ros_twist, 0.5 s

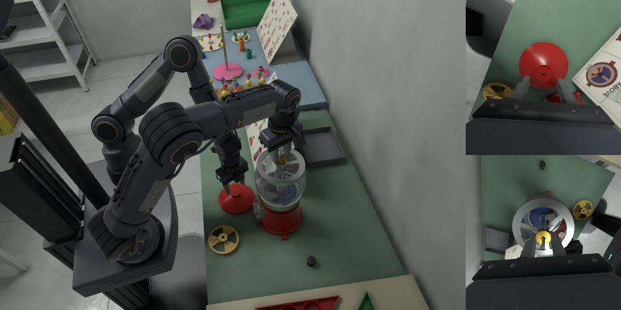R 530 -85 343, 0 0 -100, -97 -23 0, 29. L 399 37 92, 0 -1 -100, 94 34 0, 56. Base. Camera 299 -638 1050, 11 65 -75, 96 -27 -10

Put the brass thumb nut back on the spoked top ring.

right_twist: {linear: {x: 0.000, y: 0.000, z: -0.001}, angular: {x: 0.00, y: 0.00, z: -2.05}}
right_gripper: {position: 0.000}
left_twist: {linear: {x: 0.000, y: 0.000, z: 0.000}, angular: {x: 0.00, y: 0.00, z: 0.00}}
left_gripper: {position: 0.056}
cmd_vel: {linear: {x: 0.000, y: 0.000}, angular: {z: 0.000}}
